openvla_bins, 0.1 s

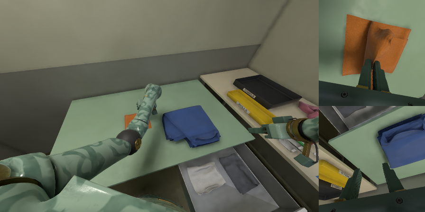R 410 100 441, -4 21 98, -100 6 -5, 44. L -114 58 707, -38 66 65, -89 -8 -44, 6. Base. Head 15 46. Camera 1415, 0 -69 -72

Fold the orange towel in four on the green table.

128 128 128 128 128 128 102 122 123 120 130 131 125 12 128 128 128 128 128
